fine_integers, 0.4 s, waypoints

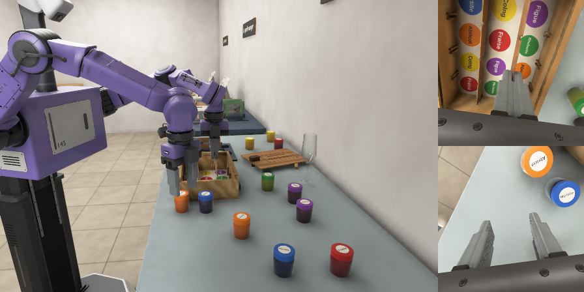R 581 -140 108, 0 0 -100, 40 92 0, 51. L 582 139 103, -1 0 -100, 93 36 -1, 2. Base. Camera 857 -769 434, -26 92 -30, 96 27 -1
58062,-14033,10850,6460,30716,-29,5114,58191,13889,10252,-17757,-25897,104,200,0,0,0

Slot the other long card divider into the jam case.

58068,-14037,10848,6460,30716,-31,5114,58199,13882,6345,-17783,-25925,-77,1,0,0,0
